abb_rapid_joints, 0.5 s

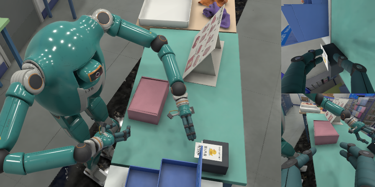R joints 36 75 -38 117 133 -43 6, 382 -124 147, 5 91 -40, 98 3 19, 61, tips 0 -40 145, 12 38 147, -12 38 146. L joints 62 42 -58 80 60 -13 -9, 657 30 81, 65 -67 -36, -7 42 -90, 26, tips 0 22 145, 12 -21 147, -12 -21 146. Torso joints 468. Base. Camera 876 -622 1139, -39 54 -75, 84 53 -6
T_ROB_R: MoveAbsJ [36.3,74.5,-37.7,117.2,133.0,-42.6,5.7], vmax, fine, tool0;
T_ROB_R: g_MoveTo 60.7;
T_ROB_R: Set_thumb [0.0,-39.6,145.3];
T_ROB_R: Set_index [11.5,38.0,146.5];
T_ROB_R: Set_middle [-11.5,38.5,146.3];
T_ROB_L: MoveAbsJ [61.6,41.5,-58.3,80.1,59.7,-13.2,-9.5], vmax, fine, tool0;
T_ROB_L: g_MoveTo 25.8;
T_ROB_L: Set_thumb [0.0,21.7,145.3];
T_ROB_L: Set_index [11.5,-21.3,146.8];
T_ROB_L: Set_middle [-11.5,-21.0,146.4];
Set_torso [467.9];
Set_base [0.0,0.0,0.0];

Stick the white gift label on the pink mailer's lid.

T_ROB_R: Set_thumb [0.0,-39.3,145.1];
T_ROB_R: Set_index [11.5,38.4,146.6];
T_ROB_R: Set_middle [-11.5,37.9,147.0];
T_ROB_L: MoveAbsJ [66.8,37.4,-63.7,72.0,65.6,-8.2,-12.3], vmax, fine, tool0;
T_ROB_L: g_MoveTo 26.3;
T_ROB_L: Set_thumb [0.0,22.0,145.4];
T_ROB_L: Set_index [11.5,-21.0,147.0];
T_ROB_L: Set_middle [-11.5,-21.5,146.4];
